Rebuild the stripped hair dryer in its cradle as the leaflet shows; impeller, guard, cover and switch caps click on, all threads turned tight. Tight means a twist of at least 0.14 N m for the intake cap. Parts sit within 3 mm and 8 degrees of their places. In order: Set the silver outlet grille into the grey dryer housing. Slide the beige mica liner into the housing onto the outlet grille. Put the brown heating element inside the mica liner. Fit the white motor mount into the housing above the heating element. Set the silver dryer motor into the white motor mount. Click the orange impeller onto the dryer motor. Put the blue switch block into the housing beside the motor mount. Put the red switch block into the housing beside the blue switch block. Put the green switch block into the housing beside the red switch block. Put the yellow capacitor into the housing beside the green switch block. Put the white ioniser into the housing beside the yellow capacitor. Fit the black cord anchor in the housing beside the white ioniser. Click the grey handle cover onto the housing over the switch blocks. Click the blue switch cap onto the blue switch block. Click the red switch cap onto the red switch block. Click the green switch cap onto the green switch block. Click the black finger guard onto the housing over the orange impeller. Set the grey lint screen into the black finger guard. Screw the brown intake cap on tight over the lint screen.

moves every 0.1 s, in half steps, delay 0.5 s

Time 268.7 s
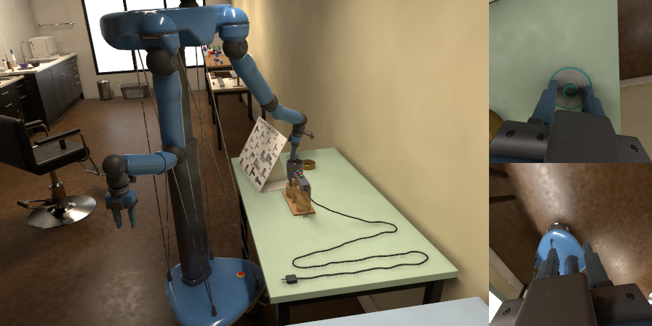C524 R388678528500600500400500503040e423639597 L562721772480598504521500598030e525622720

L500450500
L499460498
hold
hold
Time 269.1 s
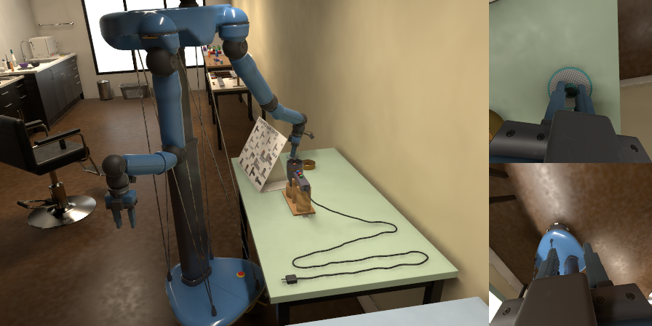C524 R388678528500600500400500503040e423639597 L562720772480598504521500598019e525623720

hold
hold
hold
L500458500500514500500
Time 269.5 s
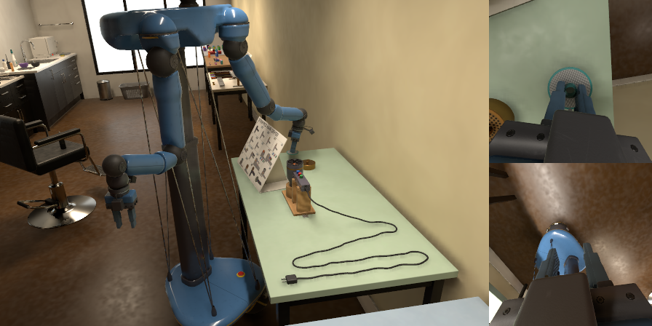C524 R388679528500600500400500503040e423639597 L562713771480598504521500598019e521626717

L503416497500532500500
L507396489501544502500
L513388481501554502500
L521390468498564501500
